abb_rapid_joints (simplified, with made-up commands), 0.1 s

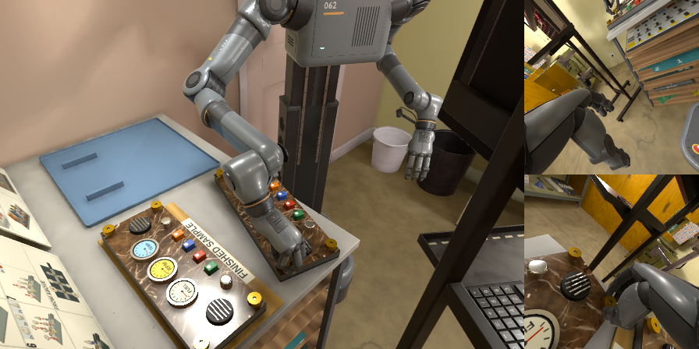R joints 17 48 -22 90 61 -54 -19, 601 -319 929, 0 -2 -100, 82 57 -1, 18, tips 17 30 123, 25 65 124, 6 65 124, -13 41 58. L joints -52 17 -9 132 32 -47 -37, 251 250 842, 0 -1 -100, -87 50 0, 80, tips 17 2 123, 28 -94 124, 6 -95 125, -17 -96 121. Torso joints 797. Base. Camera 1065 -493 1533, -77 20 -60, 24 97 1
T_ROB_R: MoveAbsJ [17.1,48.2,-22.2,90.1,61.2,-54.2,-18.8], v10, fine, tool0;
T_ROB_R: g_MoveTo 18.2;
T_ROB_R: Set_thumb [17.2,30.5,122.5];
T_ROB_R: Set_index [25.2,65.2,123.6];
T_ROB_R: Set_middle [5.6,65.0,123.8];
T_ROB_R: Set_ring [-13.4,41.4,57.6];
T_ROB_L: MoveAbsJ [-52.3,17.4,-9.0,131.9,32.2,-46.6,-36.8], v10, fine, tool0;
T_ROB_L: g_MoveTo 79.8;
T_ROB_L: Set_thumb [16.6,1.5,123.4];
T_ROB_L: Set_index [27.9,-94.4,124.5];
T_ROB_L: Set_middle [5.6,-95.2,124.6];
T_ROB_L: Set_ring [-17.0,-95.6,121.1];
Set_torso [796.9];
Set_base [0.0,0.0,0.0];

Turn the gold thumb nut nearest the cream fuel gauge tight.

T_ROB_R: MoveAbsJ [11.8,41.4,-20.4,95.1,33.0,-55.3,15.7], v300, fine, tool0;
T_ROB_R: g_MoveTo 3.3;
T_ROB_R: Set_thumb [20.3,57.8,111.2];
T_ROB_R: Set_index [24.2,52.5,119.4];
T_ROB_R: Set_middle [5.6,51.0,117.8];
T_ROB_R: Set_ring [-13.3,41.5,57.5];
T_ROB_L: MoveAbsJ [-52.1,17.4,-9.0,131.7,32.3,-46.5,-36.8], v10, fine, tool0;
T_ROB_L: g_MoveTo 80.2;
T_ROB_L: Set_thumb [16.2,1.4,123.5];
T_ROB_L: Set_middle [5.6,-94.5,124.6];
T_ROB_L: Set_ring [-16.5,-95.5,121.1];
Set_base [0.1,0.0,0.0];
